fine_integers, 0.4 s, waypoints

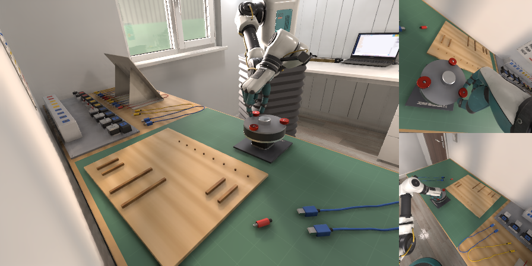R 581 -368 105, -1 0 -100, 28 -96 0, 16, tips 16 25 124, 15 69 126, 6 44 66, -10 41 58, -22 41 52. Base. Camera 1175 -650 387, -87 12 -48, 19 98 -9
58140,-36799,10496,-31055,-4483,75,1642,1610,2477,12428,1511,6872,12570,633,4366,6583,-1035,4136,5752,-2221,4056,5197,0,0,0

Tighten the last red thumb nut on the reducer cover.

58127,-36929,10526,-25973,-17690,8,1691,1512,2427,12426,1508,6824,12560,636,4313,7367,-981,3996,6506,-2121,3956,5797,-7,-5,0
